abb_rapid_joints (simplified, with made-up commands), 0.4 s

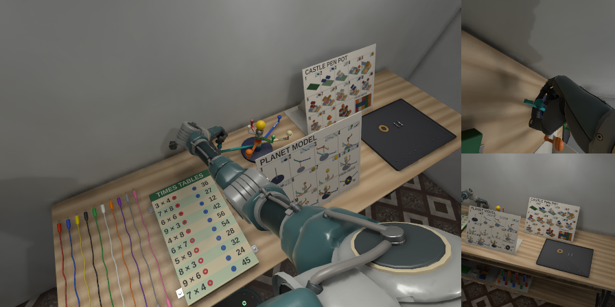R joints 40 1 -18 40 -33 -74 40, 632 -242 64, -33 -44 -84, 86 -50 -7, 13, tips 18 27 107, 18 66 108, 7 44 74, -10 41 66, -21 39 60. Torso joints 838. Base. Head -26 54. Camera 121 -34 790, 53 -26 -81, -44 -90 0
MoveAbsJ [39.8,1.3,-18.0,39.9,-33.2,-74.0,40.1], v10, fine, tool0;
g_MoveTo 12.7;
Set_thumb [17.6,27.0,106.7];
Set_index [17.9,65.6,107.6];
Set_middle [6.5,43.8,74.3];
Set_ring [-9.6,40.7,65.5];
Set_little [-21.0,39.0,59.8];
Set_torso [838.4];
Set_base [0.0,0.0,0.0];
Set_head [-25.9,54.0];

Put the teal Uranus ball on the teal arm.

MoveAbsJ [37.5,1.8,-18.6,44.4,-34.5,-74.5,41.6], v50, fine, tool0;
g_MoveTo 12.3;
Set_thumb [17.6,26.9,106.2];
Set_middle [6.5,44.1,73.8];
Set_ring [-9.6,40.7,65.6];
Set_little [-21.2,39.0,59.5];
Set_base [0.0,-0.2,0.0];
